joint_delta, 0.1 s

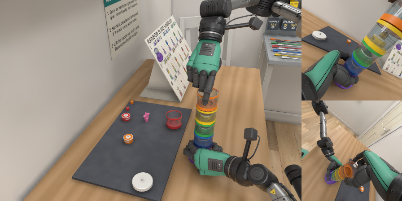R joints 125 60 -102 117 117 -58 -19, 441 -101 229, 0 -1 -100, 29 96 -1, 33, tips 15 13 124, 15 77 125, 7 45 63, -10 42 56, -22 42 51. L joints 38 34 -68 115 -11 -31 129, 445 -115 39, 9 -93 -36, -99 -10 1, 39, tips 15 -16 124, 24 -68 125, 7 -72 124, -10 -44 55, -22 -42 51. Torso joints 197. Base. Camera 536 456 558, 9 -84 -53, -100 -7 -4

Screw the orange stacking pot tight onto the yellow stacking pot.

R590513433593313537876485t503520497i503480496m500500500r499501499l501499501 L501501502504501498502485t501465490i498516495m499517493r500500500l500500500 T498 B500500500
